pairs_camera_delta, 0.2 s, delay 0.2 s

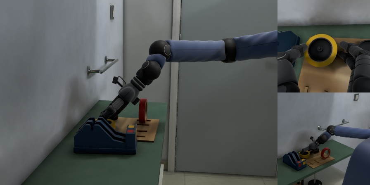R -136 103 1357, -69 72 4, 4 -2 100, 92, tips 0 -59 177, 15 55 178, -15 55 178. Base. Camera 1236, 1 -98 -22

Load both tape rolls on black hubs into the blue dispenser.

position x=+1 y=-1 z=+6 rotation rx=-1.3 ry=-0.1 rz=+0.3 grip=-12 thumb thumb_x=+0 thumb_y=+7 thumb_z=+0 index index_x=+0 index_y=-7 index_z=+0 middle middle_x=+0 middle_y=-7 middle_z=+0 | base forward=+0 left=+0 turn_left=+0.0
